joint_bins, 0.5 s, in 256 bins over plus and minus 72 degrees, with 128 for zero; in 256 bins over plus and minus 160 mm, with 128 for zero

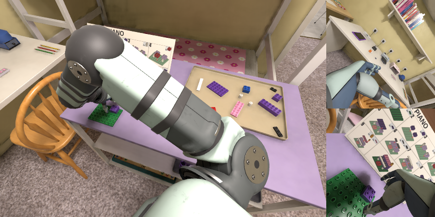R joints 127 -13 11 90 43 -24 63, 557 -213 60, 1 0 -100, 37 -93 0, 51, tips 12 -4 104, 13 82 105, 5 36 63, -8 34 55. L joints 150 38 -21 142 -67 50 17, 501 261 256, 78 -62 9, -61 -73 31, 81, tips 13 10 103, 18 -89 104, 3 -89 105, -11 -90 102. Torso joints 624. Base. Head -47 53. Camera 105 -53 589, 40 -44 -80, -74 -68 0

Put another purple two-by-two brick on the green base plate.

153 130 129 132 132 110 117 90 128 136 128 128 119 128 128 128 128 128 128 128 128 128 128 128 128 128 128 255 128 128 128 128 128 128 128 128 128 128 128 128 128 128 128 128 128 128
